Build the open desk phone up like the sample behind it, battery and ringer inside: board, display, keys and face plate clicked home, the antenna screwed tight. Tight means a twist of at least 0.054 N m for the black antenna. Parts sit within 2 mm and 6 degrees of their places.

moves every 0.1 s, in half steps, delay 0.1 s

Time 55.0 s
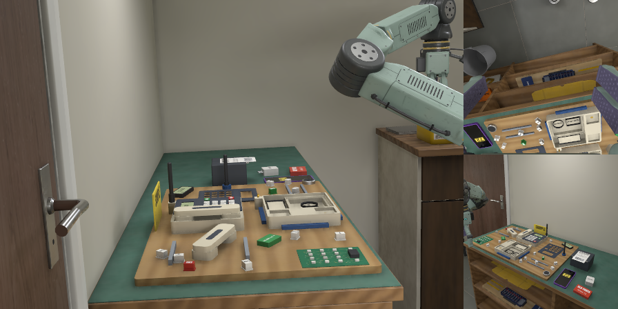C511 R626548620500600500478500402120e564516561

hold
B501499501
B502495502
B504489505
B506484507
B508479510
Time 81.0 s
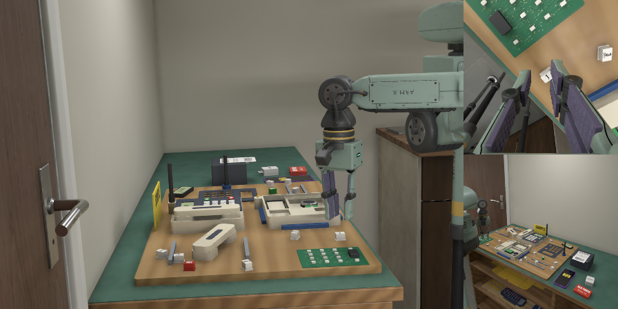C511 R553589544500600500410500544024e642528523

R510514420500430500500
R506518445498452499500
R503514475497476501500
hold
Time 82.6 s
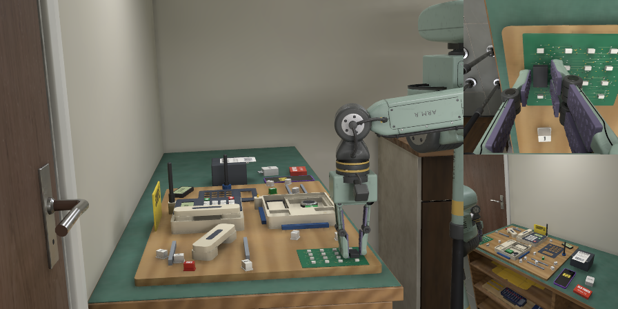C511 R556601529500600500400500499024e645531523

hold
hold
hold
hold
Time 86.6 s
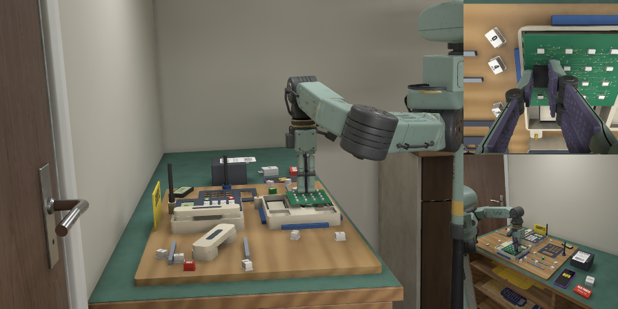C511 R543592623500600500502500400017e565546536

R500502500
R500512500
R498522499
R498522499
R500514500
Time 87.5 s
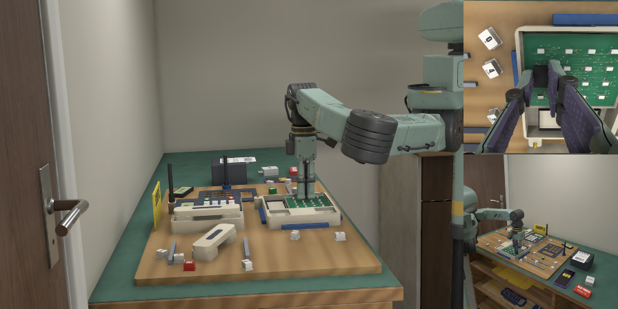C511 R543596623500600500503500400017e565548536

R499502497500500500504
hold
hold
hold
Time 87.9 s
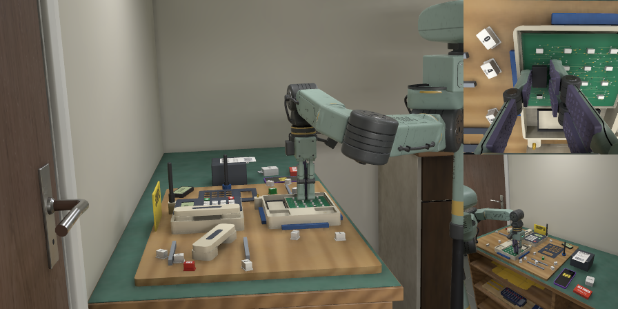C511 R543596622500600500503500400021e565549536

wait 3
R500492500
R502484496500500500518
R501484474e529482481
R502490450e557470465
R501506447e558486463
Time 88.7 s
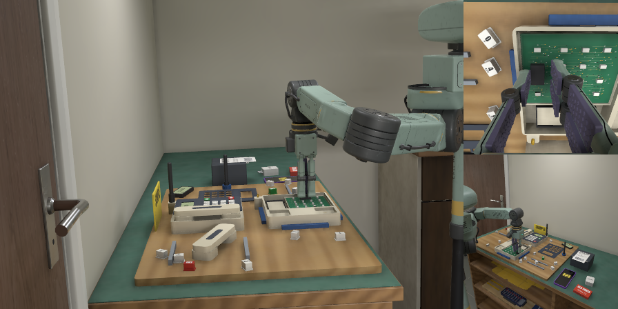C511 R543594620500600500503500400028e568547534

R501520461e542506473
R501522479
R502518487
R499512497
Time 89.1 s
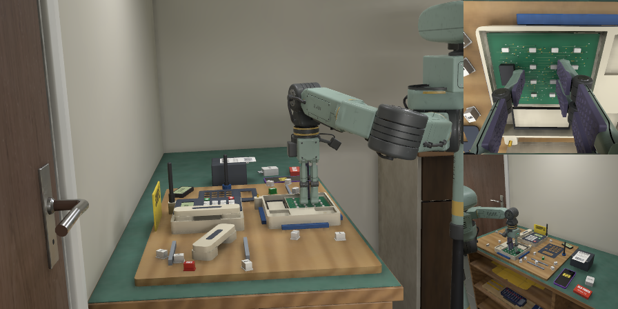C511 R543596612500600501503501400039e577546528

R499510502
R497512501
R498514499
R498516499
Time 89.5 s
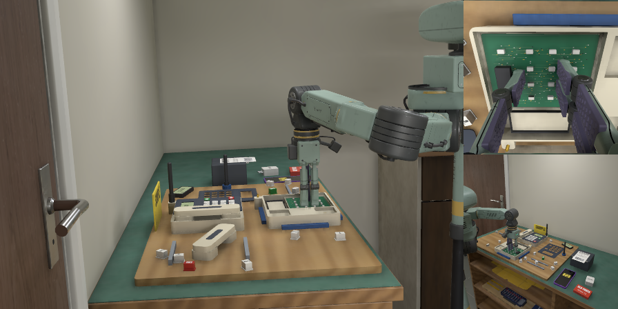C511 R543597612500600500503500400039e577546528

hold
hold
hold
R500508500
R500502500
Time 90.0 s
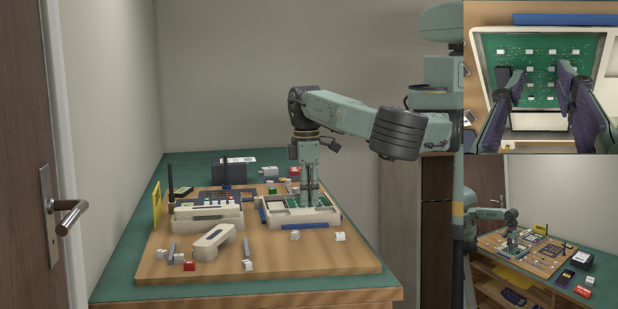C511 R543597611500600500503500400039e577546528

R500490500
R495476502500500500540
R476466517500502500540
R453468533500504500540
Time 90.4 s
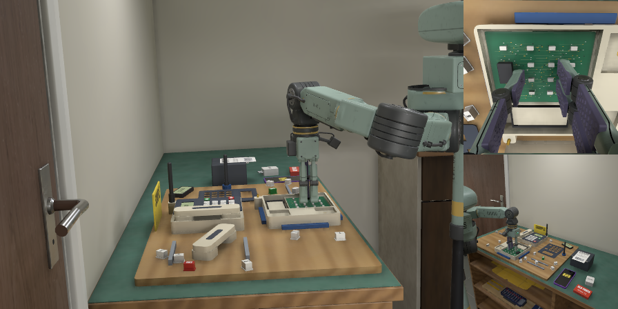C511 R542594612500600500503500400042e577545529

R427476551500506500540
R409486565500508500540
R401494572500510500539
R396498574500512500500
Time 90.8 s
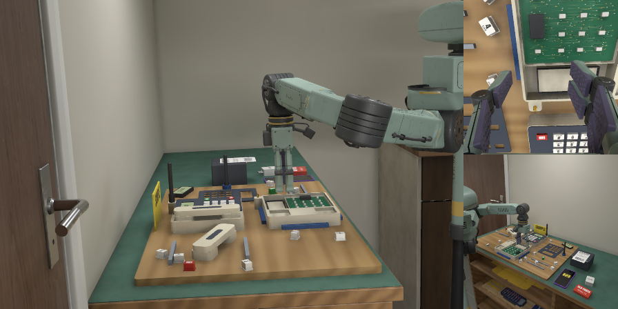C511 R526589624501600500498500400074e563541539

R396500572501512503500
R399500571501510503500
R396500572501510503500
R396502572501512503500
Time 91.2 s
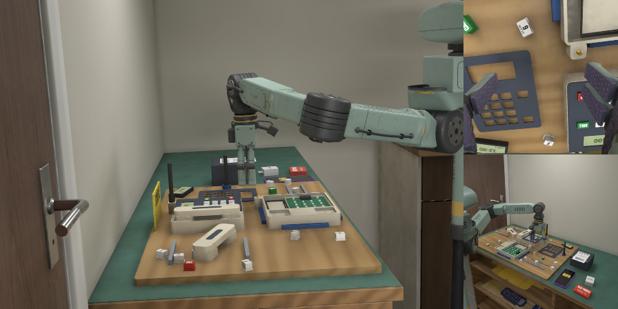C511 R504589639501600500489500401100e547540558

R397502570501512503500
R399502571501510503500
R396502574500510504500
R396504572500510504500
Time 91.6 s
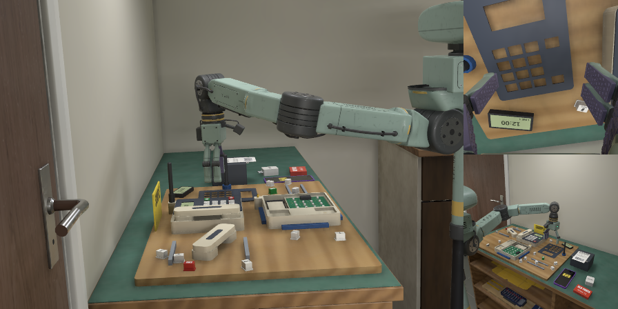C511 R483589655502600500481500402100e536541580

R405506568500510504500
R417510558500508504500
R431514547500506504500
R448522535
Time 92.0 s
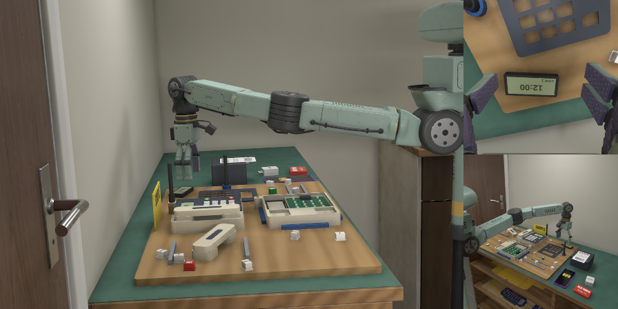C511 R464590668501600500475500403100e532542609

R468520520499502502500
hold
hold
R498500499
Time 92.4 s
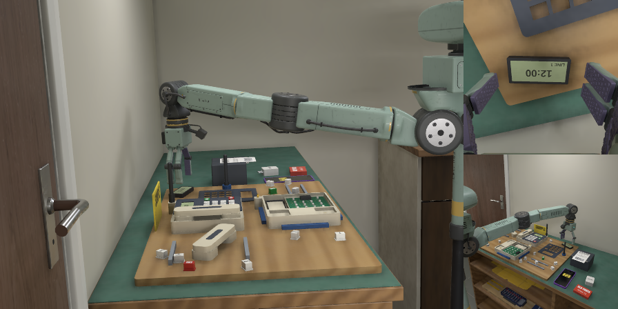C511 R459593672501600500473500404100e534544626

R497500501501500503500
hold
R500500500
hold
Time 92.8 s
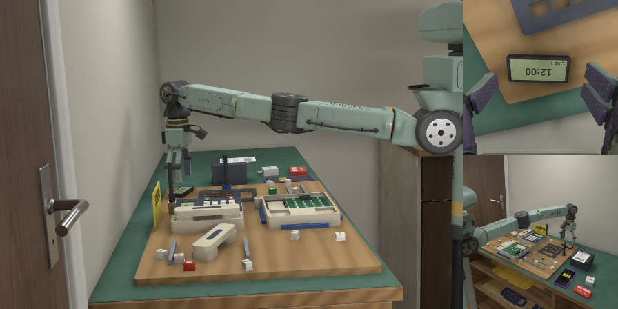C511 R458593672500600500473500404100e534544624

hold
R506514501500502500500
R510526503
R508538502500502500500
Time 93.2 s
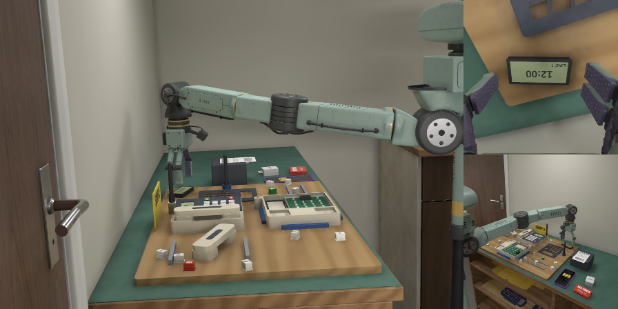C511 R459595672500600500472500404100e533545623

R502540501500502500500
R500532500
R500518500
hold
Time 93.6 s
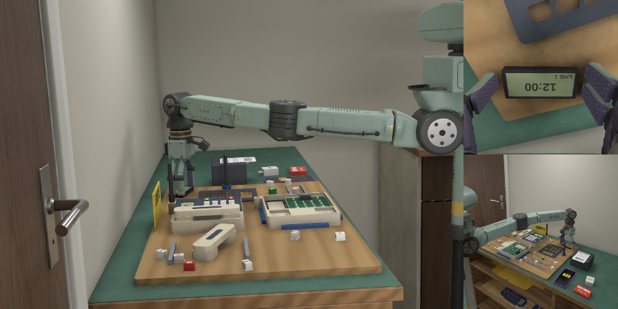C511 R460602673500600500471500404100e532549620

R500502500500500500480
R500500500
hold
hold
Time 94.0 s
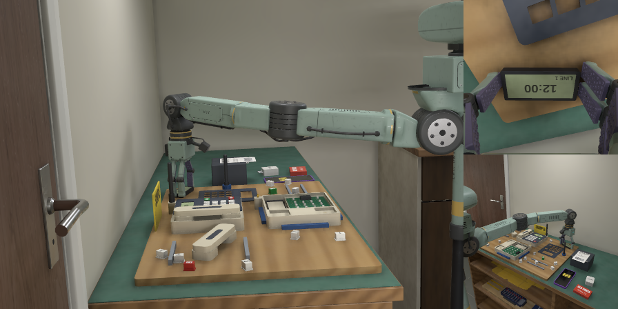C511 R460602673500600500471500404090e532549619

hold
hold
hold
hold
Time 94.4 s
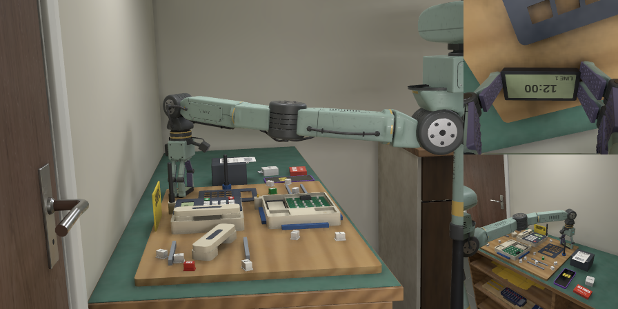C511 R460603673500600500471500404089e532549619

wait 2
R500488500
R501474498
R508450493
R519436483500498500500
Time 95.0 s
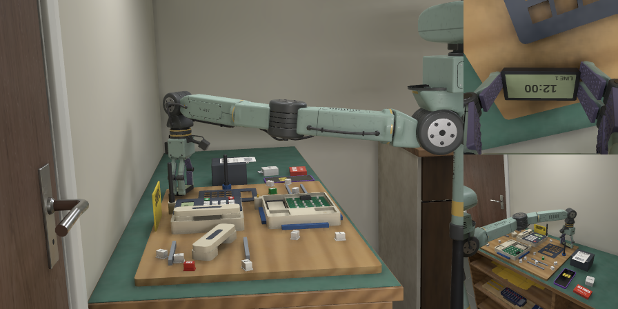C511 R460600673500600500471500404089e533548620

R540446464500496500500
R560468445501492498500
R574486429501490498500
R586492419500488496500
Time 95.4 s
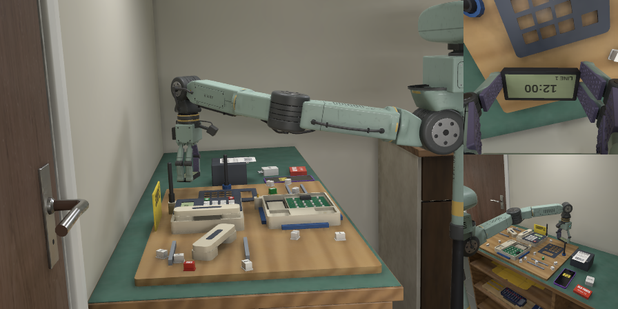C511 R468590665498600500475500403089e533542603

R596496411500486496500
R597500409500486496500
R600502408500484496500
R596500411500484496500
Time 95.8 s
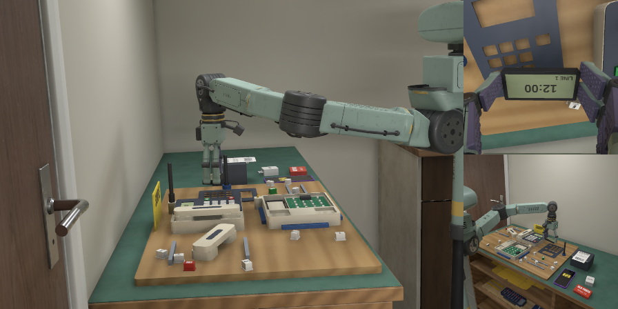C511 R487589647498600500484500401089e539540574

R600500408499484497500
R596500411499486497500
R599502410499486497500
R593504414502488496500
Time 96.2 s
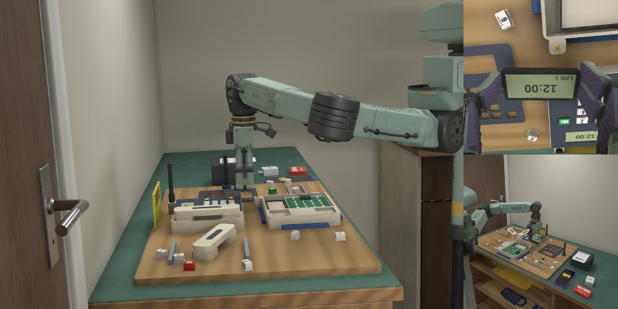C511 R507589628498600500495500400089e553540550

R579512427502490496500
R555524451
R527526475499498497500
R511516490
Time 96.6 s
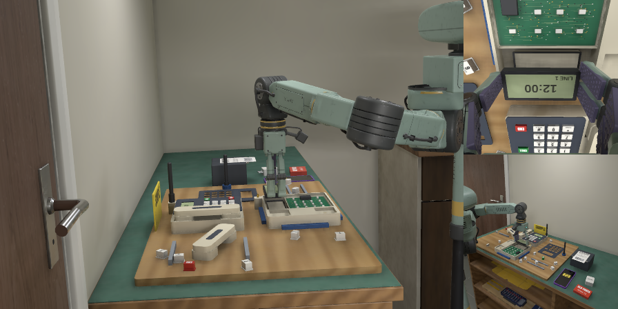C511 R524591612499600501502501400089e569542535

hold
hold
hold
R500514500
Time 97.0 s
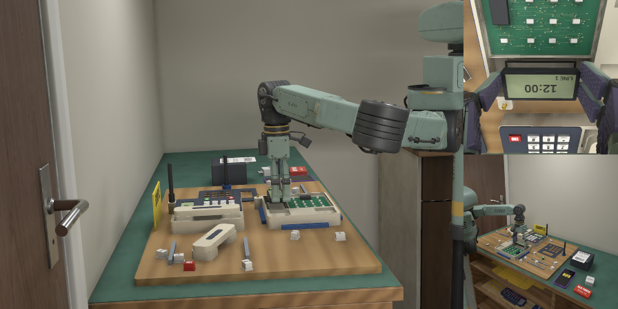C511 R525593611500600500503500400089e570543533

R500524500
R500524500500498500500
R500514500
hold
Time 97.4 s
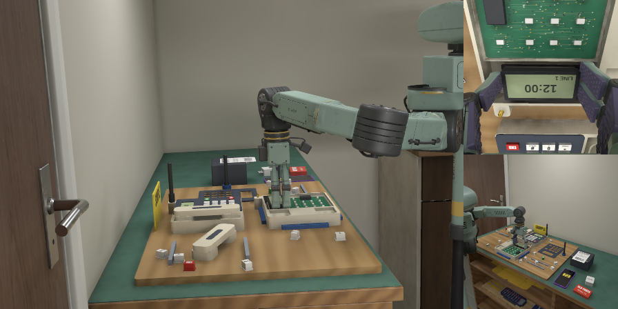C511 R525598611500600500503500400089e570545533

hold
hold
R500504500
R500506500
R500506500
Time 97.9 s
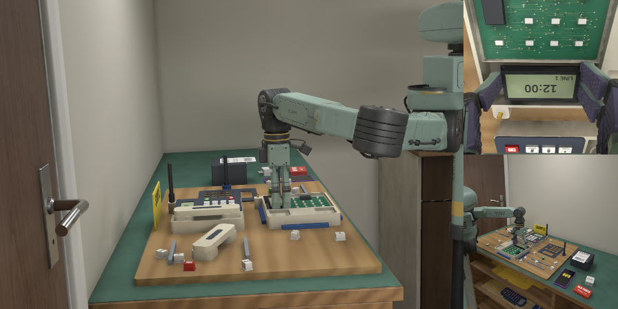C511 R525598611500600500503500400089e570545533

R500510500
R500512500
R500516500
hold
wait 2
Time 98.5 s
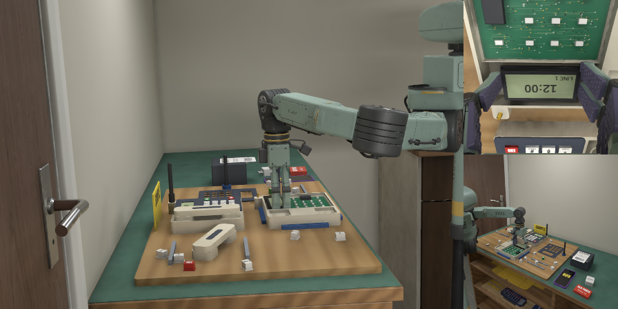C511 R525598611500600500504500400089e569545533

R500508500
R501504498500500500510
R501502498500500500507
hold
hold
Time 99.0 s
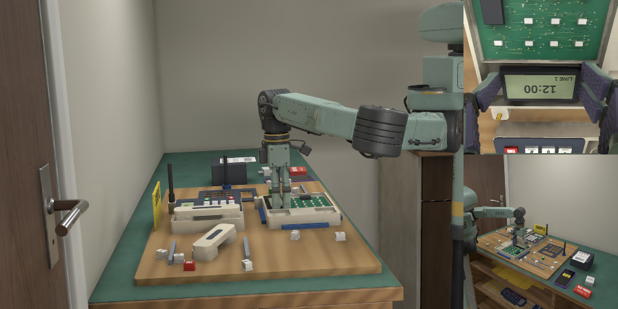C511 R525598611500600500504500400095e570545533

hold
hold
R499488502
R500476504500500500460
R500464522500494500460
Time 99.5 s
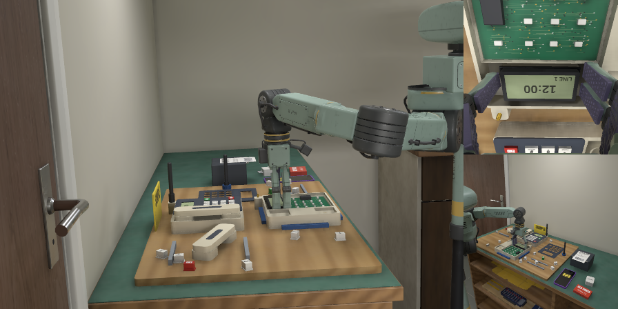C511 R525597611500600500504500400096e570544533

R498458546500484500460
R497464581500474500460
R495478607500466500460
R496490620500462500460
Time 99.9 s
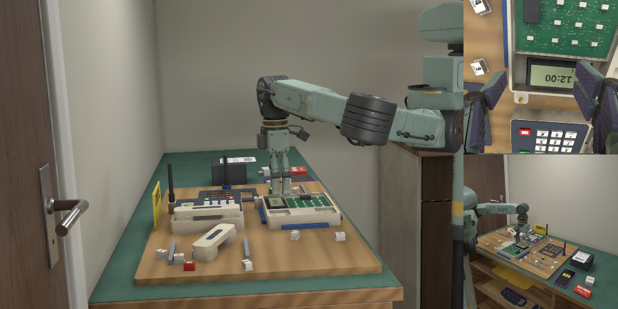C511 R525589624500600500518500402073e559537544

R497496621500460500460
R497498625502456501500
R496500624502456501500
R495502622502458501500
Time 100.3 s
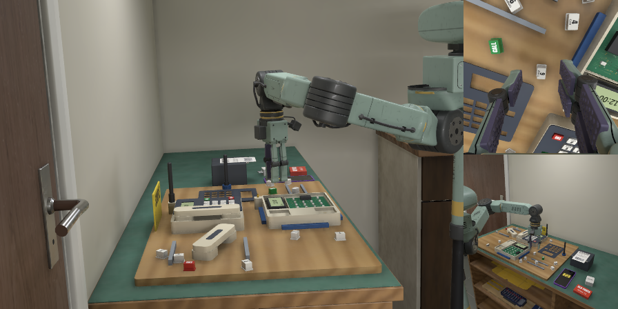C511 R524588647500600499544499410041e548532560

R496504624502458501500
R496506620502460501500
R495512611502466501500
R497518581502476501500
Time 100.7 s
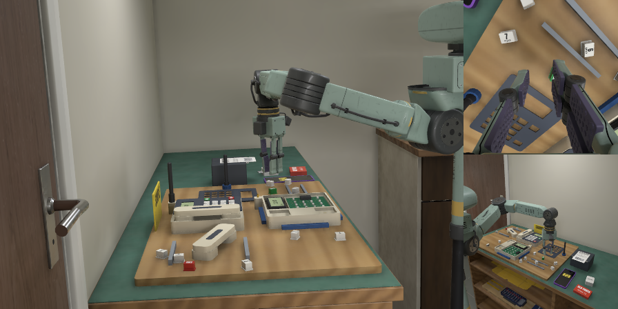C511 R524589673501600499569499427028e539528585

R499522553502484501500
R498514523
hold
hold
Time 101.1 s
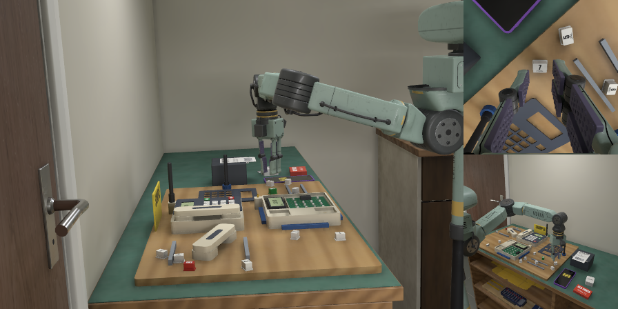C511 R523592686501600500578499437028e536529597

hold
R500512500
R500524500500502500500
R500532500
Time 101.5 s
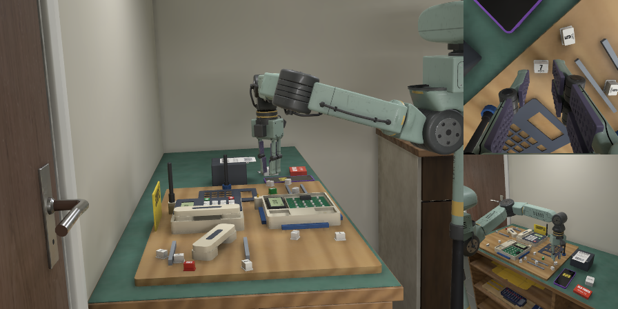C511 R523593686500600500577500437028e536530596

R502530501
R503522499
R500512500
R498506499
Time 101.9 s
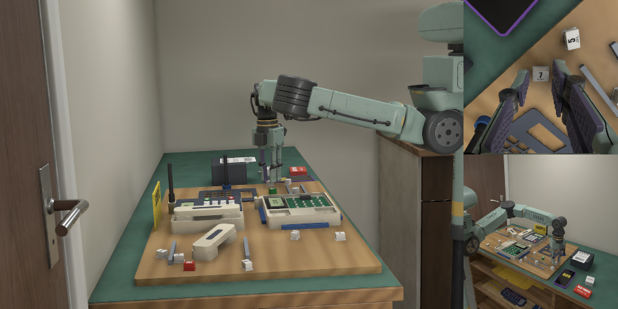C511 R524599686500600500577500436028e535533596

R500502500500500500487
hold
hold
hold
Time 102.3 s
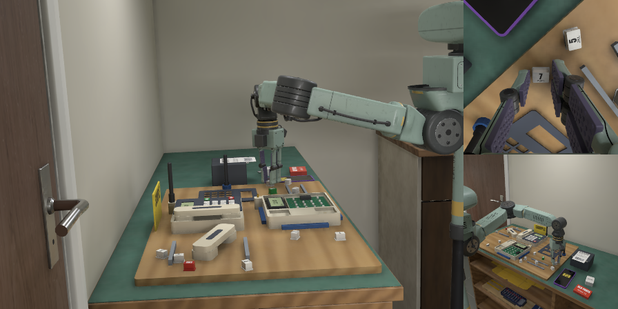C511 R523600686500600500577500436024e535533596

hold
hold
R500500500500500500494
hold
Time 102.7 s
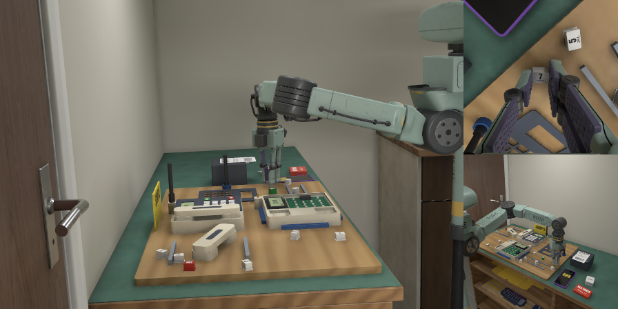C511 R524600686500600500577500436019e535533596

hold
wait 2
R500492500
R501482498500498500500
R502464486500484500500
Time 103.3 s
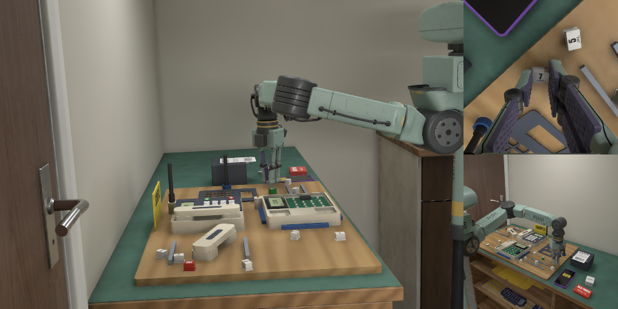C511 R524599686500600500577500436019e535533596

R509450467500464500500
R520452430500440500500e519484429
R528462396498422499500e529490398
R530478381499412497500e538498385
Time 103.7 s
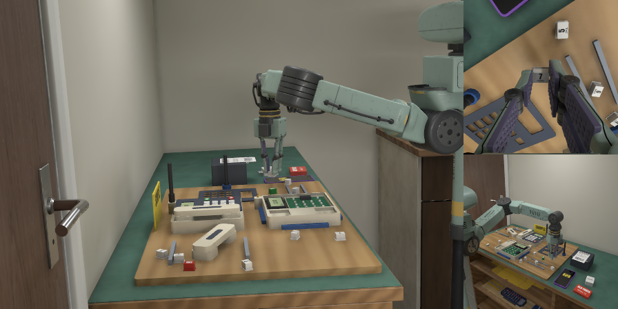C511 R526590678500600500591501457019e538528588

R533490381499406497500e544508386
R533498385498404499500e555500391
R532500387498404499500
R531500389499406497500e571500403
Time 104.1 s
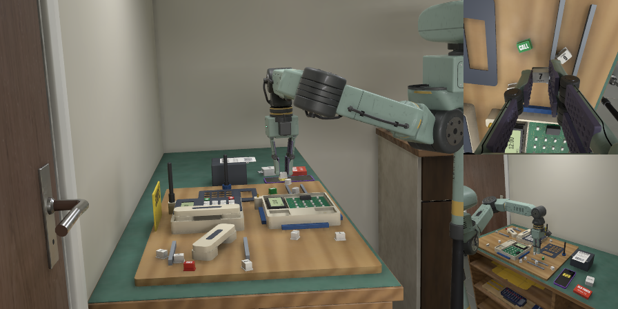C511 R532587653499600501597501524019e548528563

R533502385499404497500e579514400
R531502384499406497500e594504406
R532502382498408499500e611490413
R533502381498410499500
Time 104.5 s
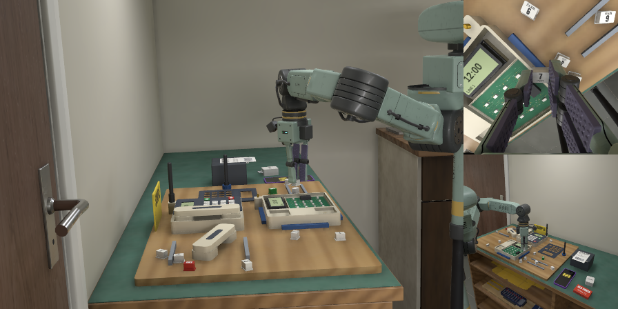C511 R540587626500600501552500585019e572527537

R531506384499418497500
R526510408499440497500
R519512438498460499500
R508508470498482499500
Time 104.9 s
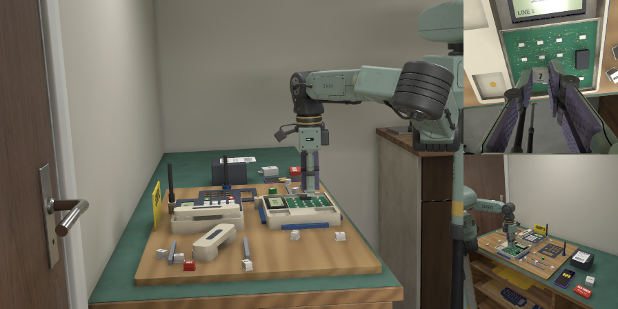C511 R545588605500600501506499600019e591527527

hold
R500500500500500500500
hold
R500502500
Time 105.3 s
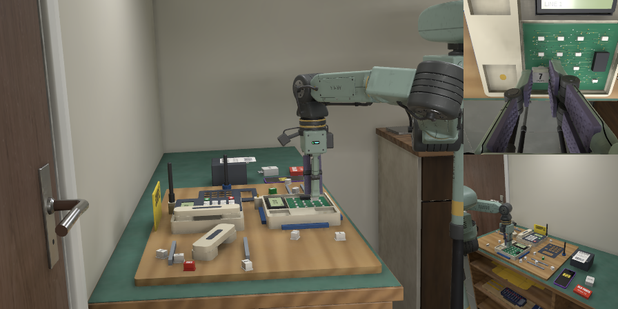C511 R546589602500600500497500600019e595527526

R500512500
R500520500
R500520500
R500514500
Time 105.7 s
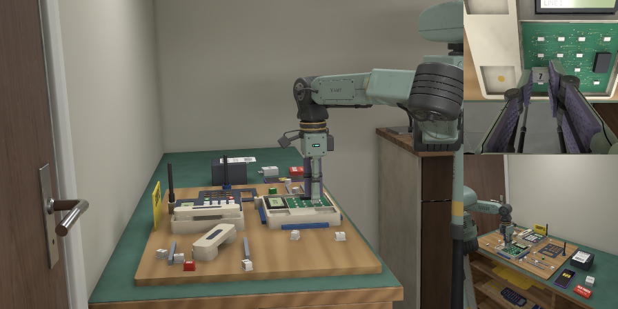C511 R546592602500600500497500600019e594528525

R500510500
R500508500
hold
R500502500
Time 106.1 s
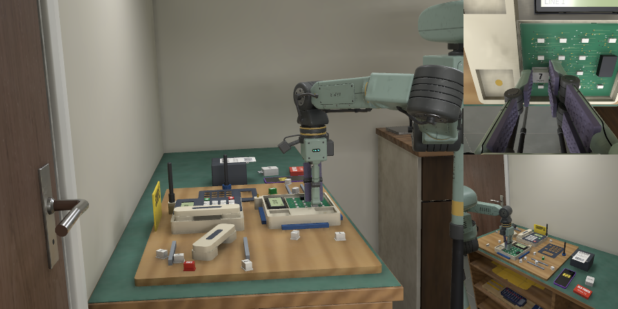C511 R546594602500600500498500600019e594528525

hold
hold
R500504500
R500506500
R500508500
R500512500
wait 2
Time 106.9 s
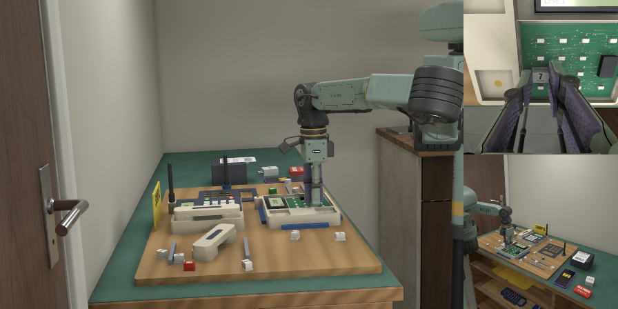C511 R546595602500600500498500600019e594529525

hold
R500506500
R500502500500500500510
R500502500500500500505
hold
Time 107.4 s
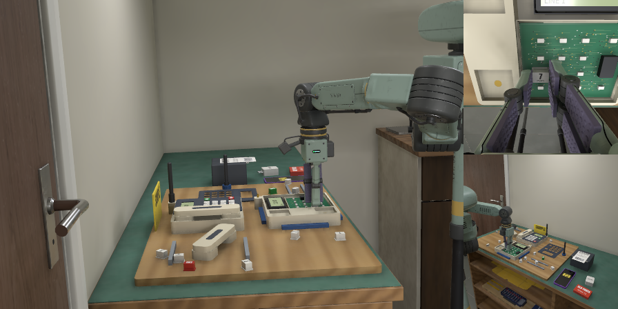C511 R546595602500600500497500600022e594528525

hold
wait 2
R500490500
R497480496500500500504
R492472480500504500500
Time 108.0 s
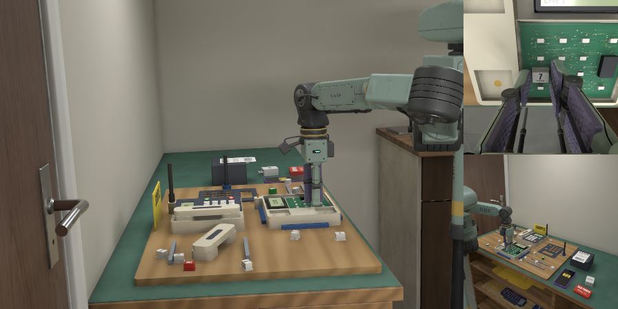C511 R546594602500600500498500600024e594528525

R484470459500512500500
R473476432500522500500
R465486408500528500500
R459496396500532500500
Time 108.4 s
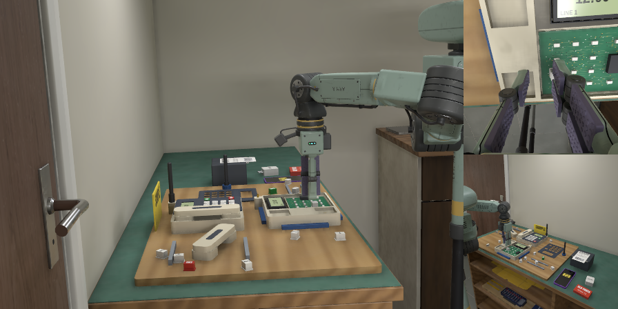C511 R543588593500600500506500600028e600530523

R458502393498534499500
R461508397498532499500
R462514404497528501500
R473522432497520501500
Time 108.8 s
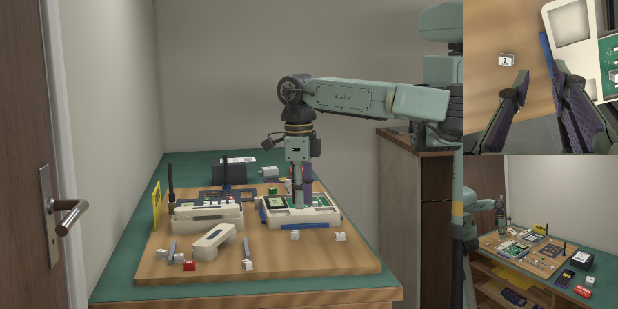C511 R534588571500600501530499595028e607538519

R484526459497514501500
R493518481
hold
R500500500500500500500
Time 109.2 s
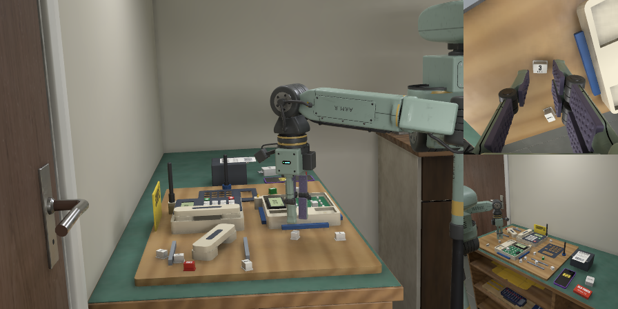C511 R530593560500600500540500592028e609542518

hold
hold
R499510502
R500522500500502500500
